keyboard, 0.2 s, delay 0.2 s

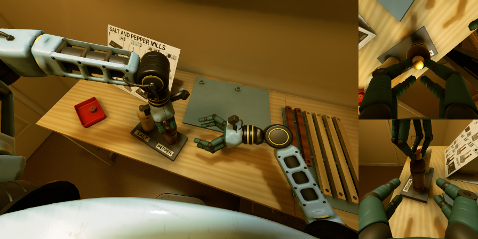R 79 450 230, -90 38 24, 26 0 97, 65, tips 19 -41 131, 19 41 131, -19 40 131, -19 -41 131. L -54 428 251, 0 100 0, 43 0 -90, 19, tips 19 18 131, 19 -18 131, -19 -12 130, -19 12 129. Base. Camera 608, 0 84 54, 100 0 0

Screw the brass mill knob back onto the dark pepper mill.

L> d3 f1 w7 e25 x15 thumb 0 1 1 index 0 -2 0 middle 0 -1 -1 ring 0 1 0
